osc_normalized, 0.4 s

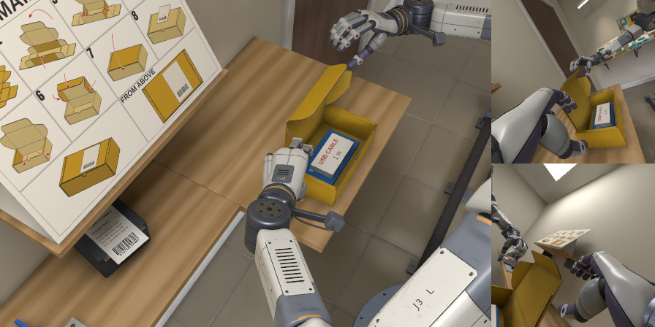R 471 -197 1012, 34 80 -49, 28 41 87, 60, tips 15 9 124, 21 84 126, 4 85 126, -12 85 121, -27 87 110. L 411 119 976, 4 -55 -83, -36 77 -53, 60, tips 15 -9 124, 24 -84 125, 6 -84 126, -10 -40 66, -21 -39 59. Base. Camera 176 699 1809, 32 -52 -79, -85 -53 0

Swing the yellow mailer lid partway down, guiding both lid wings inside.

[0.000, 0.000, 0.000, 0.000, 0.000, 0.000, -0.25, 0.000, 0.000, 0.000, 0.000, 0.000, 0.000, 0.000, 0.000, 0.000, 0.000, 0.000, 0.000, 0.000, 0.000, 0.000, 0.196, -0.077, 0.128, -0.350, -0.216, 0.161, -0.27, 0.000, 0.000, 0.000, 0.000, 0.000, 0.000, 0.000, 0.000, 0.000, 0.000, 0.000, 0.000, 0.000, 0.000, 0.000, 0.000, 0.000, 0.000]
